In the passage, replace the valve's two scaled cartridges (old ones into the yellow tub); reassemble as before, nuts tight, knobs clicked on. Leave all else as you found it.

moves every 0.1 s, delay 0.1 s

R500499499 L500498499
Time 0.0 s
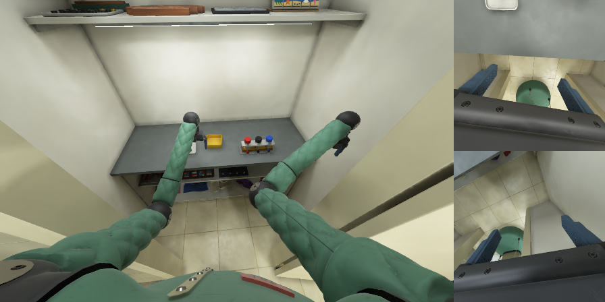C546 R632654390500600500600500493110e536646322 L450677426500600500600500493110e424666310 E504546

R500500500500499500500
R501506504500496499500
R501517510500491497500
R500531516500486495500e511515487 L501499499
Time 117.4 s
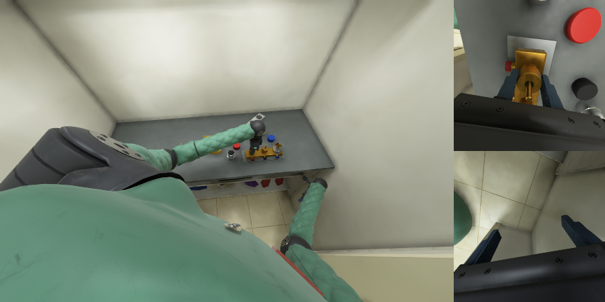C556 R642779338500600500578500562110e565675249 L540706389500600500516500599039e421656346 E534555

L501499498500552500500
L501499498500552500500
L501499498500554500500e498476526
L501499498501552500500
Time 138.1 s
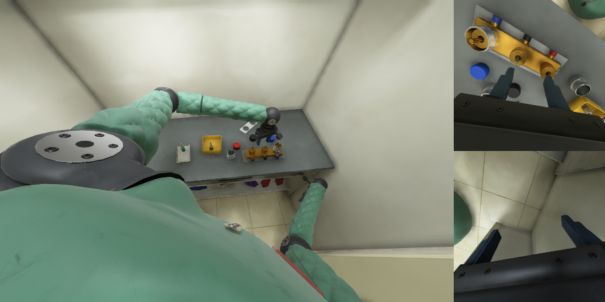C556 R641779338500600500578500562110e564675248 L557686390500600500405500469054e433607388 E534555

L513508500500511500500
L504501500
hold
hold
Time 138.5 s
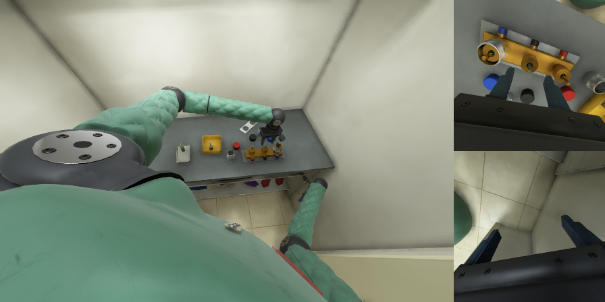C556 R641778337500600500578500562110e564676248 L560688391500600500402500478054e437607389 E534555

hold
hold
L501499498
L501499498
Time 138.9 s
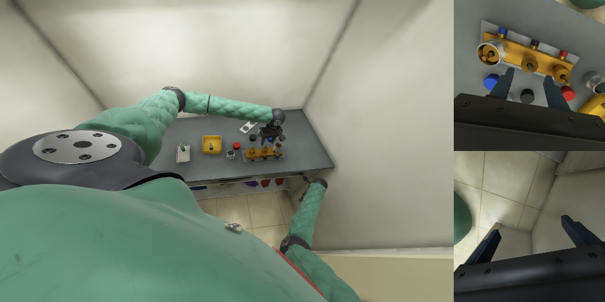C556 R641778338500600500578500562110e564675248 L561688391500600500402500478054e437607389 E534555

hold
hold
L499511499
L499525499
L499532499
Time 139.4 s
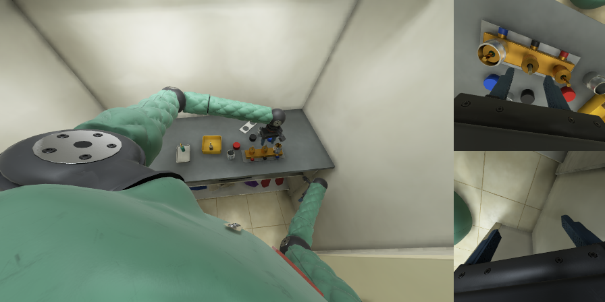C556 R641778338500600500578500562110e564675248 L561692391500600500402500478054e438609388 E534555

L500532499
L500527499
L501519498
L500509499
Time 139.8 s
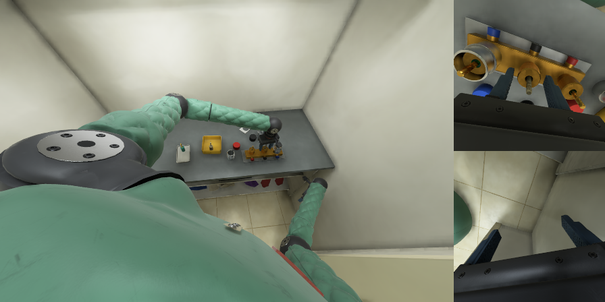C556 R641778338500600500578500562110e564675248 L560705391500600500402500478054e439614385 E534555

L500502498
hold
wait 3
L499498499
hold
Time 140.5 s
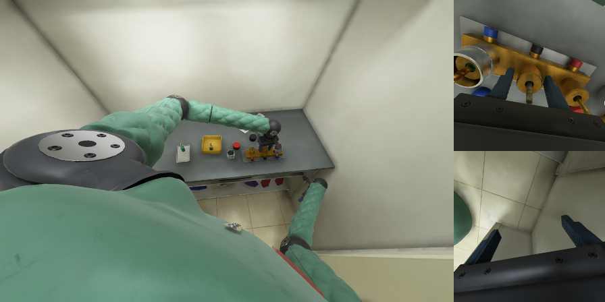C556 R641778338500600500578500562110e564675248 L560707391500600500402500478054e440615385 E534555

hold
hold
L500498499500501500460
L500498499500501500460
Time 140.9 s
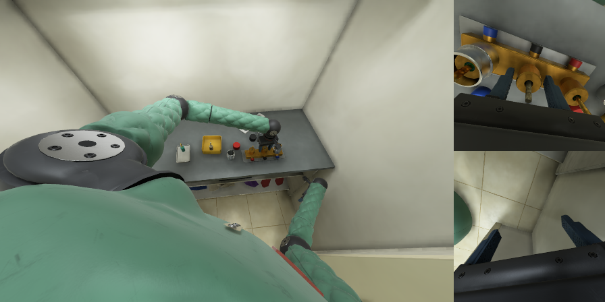C556 R641778338500600500578500562110e564675248 L560707391500600500402500479054e439615385 E534555

L500498499500500500460
L500499498500499500461
hold
hold
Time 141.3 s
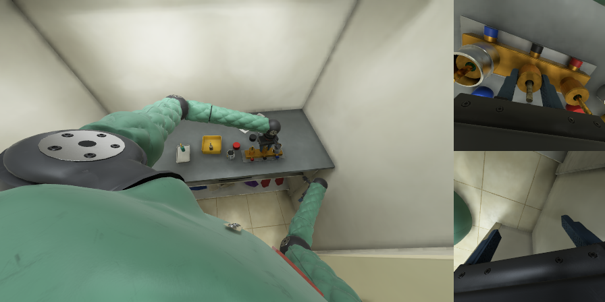C556 R641778338500600500578500562110e564675248 L560707391500600500402500478039e439615385 E534555

L500499498500489500500
L500499498500469500500
L500498498500453500500e502514492
L500498498500447500500
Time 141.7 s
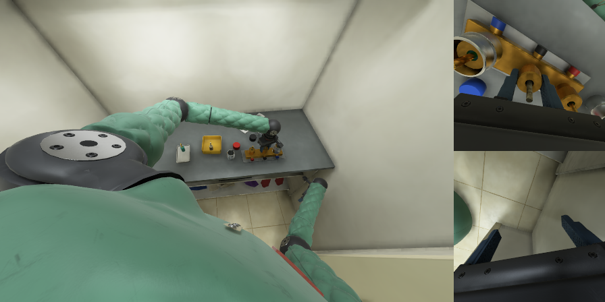C556 R641778338500600500578500562110e564675248 L560707391500600500418500443039e438618383 E534555

L500498498500447500500
L500498498500448500500
L500498498500447500500
L500498498500448500500
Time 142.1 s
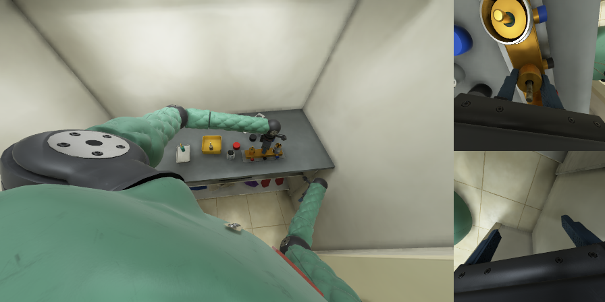C556 R641778337500600500578500562110e564675248 L560707390500600500481500402039e437626378 E534555

L500498498500448500500e505517488
L500498499500448500500
L501498499500448500500
L500498499500447500500
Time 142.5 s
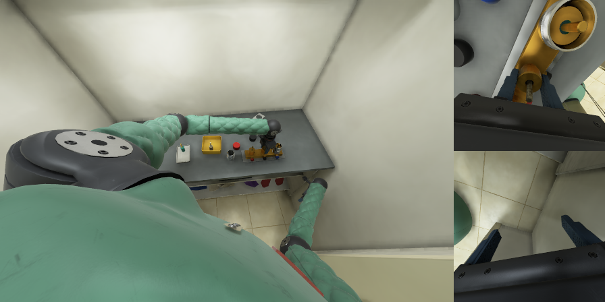C556 R641779338500600500578500562110e564675248 L560707391500600500554500416039e436633372 E534555

L500498499500448500500
L500498499500447500500e507520484
L500499499500448500500
L500499499500448500500
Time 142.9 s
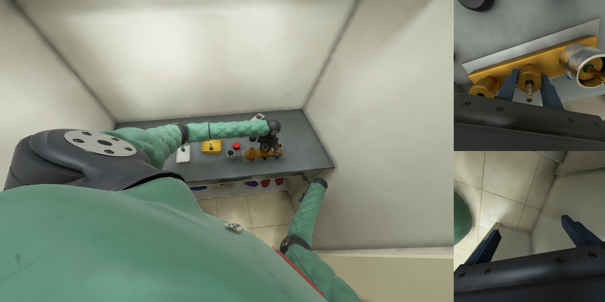C556 R641779338500600500578500562110e564675248 L560707391500600500595500469039e436640367 E534555

L500499499500449500500
L500498499500449500500e510520481
L500498499500448500500
L500498499500448500500
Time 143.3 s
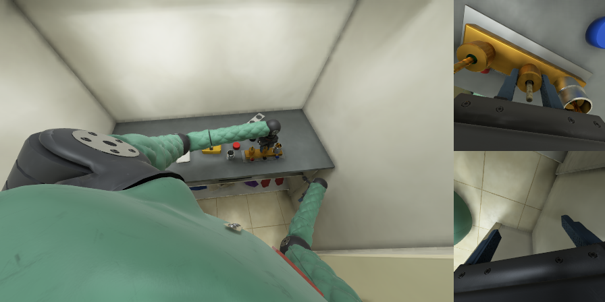C556 R641779338500600500578500562110e564675248 L560707391500600500585500552039e438651356 E534555

L500498499500449500500e514521476
L500498499500448500500
L500499499500460500500
L500499498500479500500
